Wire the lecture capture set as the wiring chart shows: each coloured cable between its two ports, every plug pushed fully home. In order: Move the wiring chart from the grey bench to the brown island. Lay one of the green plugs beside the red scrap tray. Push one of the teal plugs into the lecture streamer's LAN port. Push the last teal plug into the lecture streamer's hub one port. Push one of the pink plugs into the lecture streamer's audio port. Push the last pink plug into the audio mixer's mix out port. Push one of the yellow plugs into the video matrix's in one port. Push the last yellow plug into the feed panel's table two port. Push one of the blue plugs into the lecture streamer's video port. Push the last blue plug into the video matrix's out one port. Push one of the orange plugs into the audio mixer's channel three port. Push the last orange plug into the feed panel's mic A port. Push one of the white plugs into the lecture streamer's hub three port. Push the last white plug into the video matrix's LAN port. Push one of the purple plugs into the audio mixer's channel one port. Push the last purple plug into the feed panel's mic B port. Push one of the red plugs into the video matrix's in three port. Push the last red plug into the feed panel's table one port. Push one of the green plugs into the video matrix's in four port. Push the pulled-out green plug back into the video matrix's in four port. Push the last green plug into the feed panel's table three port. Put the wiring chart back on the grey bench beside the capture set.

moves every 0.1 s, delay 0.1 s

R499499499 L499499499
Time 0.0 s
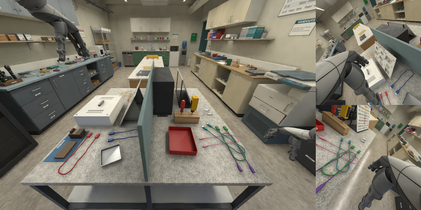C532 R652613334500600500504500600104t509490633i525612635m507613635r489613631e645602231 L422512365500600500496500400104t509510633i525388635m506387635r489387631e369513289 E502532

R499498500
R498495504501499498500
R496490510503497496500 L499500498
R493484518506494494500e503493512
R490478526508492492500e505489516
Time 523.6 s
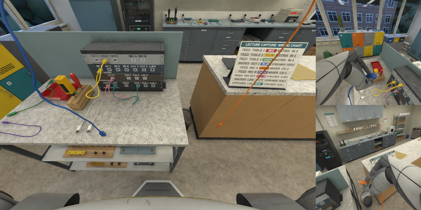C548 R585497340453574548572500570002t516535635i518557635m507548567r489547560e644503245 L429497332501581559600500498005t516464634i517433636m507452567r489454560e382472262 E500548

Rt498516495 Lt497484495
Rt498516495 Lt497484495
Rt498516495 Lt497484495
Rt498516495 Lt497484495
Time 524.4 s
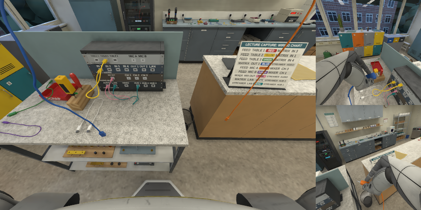C548 R585497340453574548572500570002t516535635i518557635m507548567r489547560e644503245 L429497332501581559600500498005t516464634i517433636m507452567r489454560e382472262 E500548

Rt498516495 Lt497484495
Rt498516495 Lt497484495
Rt498516495 Lt497484495
Rt498516495 Lt497484495
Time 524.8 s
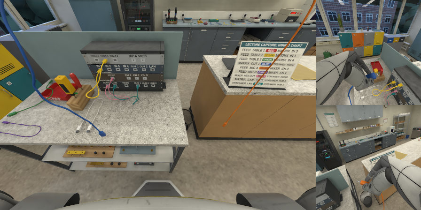C548 R585497340453574548572500570002t516535635i518557635m507548567r489547560e644503245 L429497332501581559600500498005t516464634i517433636m507452567r489454560e382472262 E500548

Rt498516495 Lt497484495
Rt498516495 Lt497484495
Rt498516495 Lt497484495
R489501503500497501500t498516495 Lt497484495
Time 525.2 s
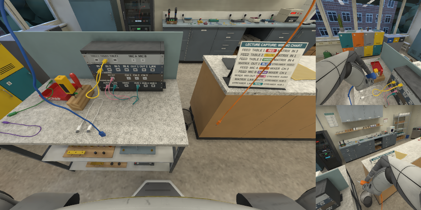C548 R585497340453574548572500570002t516535635i518557635m507548567r489547560e644503245 L429497332501581559600500498005t516464634i517433636m507452567r489454560e382472262 E500548

R475503510499494503500t498516495 Lt497484494
R461507518499490506500t498517494 Lt497484494
R451511523498487507500t499520493i504481492 Lt497484495
R449520527498485508500t499524491i504478490 Lt497484495
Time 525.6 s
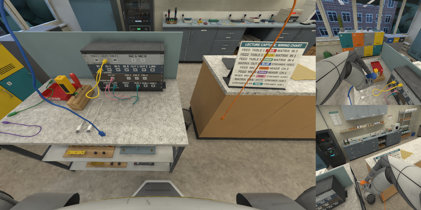C548 R576498345446573543566504575002t516535635i518557635m507548567r489547560e642499250 L429497332501581559600500498005t516464634i517433636m507452567r489454560e382472262 E500548

R453529530497485509500t500527490i505475488e489491527 Lt497484495
R468541530497485509500t500530488i506472486e495501523 Lt497484495
R485552529497485509500t500533486i506469483 Lt497484495
R498560525496485509500t501533486 Lt497484495
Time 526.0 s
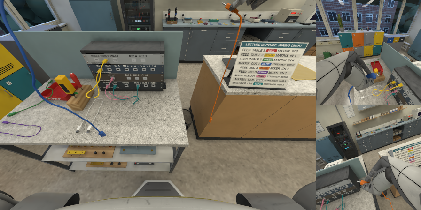C548 R556513358430567524545515588001t516535634i518557635m507548567r489547560e639497262 L429497332501581559600500498005t516464634i517433636m507452567r489454560e382472262 E500548

R504563522495486509500t500533486 Lt496484495
R505564518494488508500t501533486i506469483 Lt496484495
R504565515493490507500t501533486e504524520 Lt496484494
R502566512492493506500t501533486e502523521 Lt496484494
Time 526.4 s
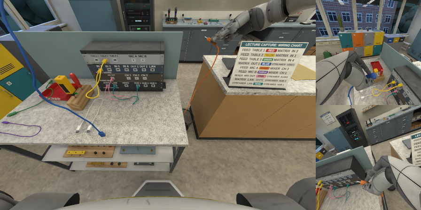C548 R556536365421561506527525593001t516536634i518557635m507548567r489547560e641505268 L429497332501581559600500498005t516464634i517433636m507452567r489454560e382472262 E500548

R501567509491494506500t501533486e501525523 Lt496484494
R499567505491495505500t501533486 Lt496484495
R496567503490495505500t501533486 Lt496484495
R493566501490495504500t501533486 Lt496484495i503516495
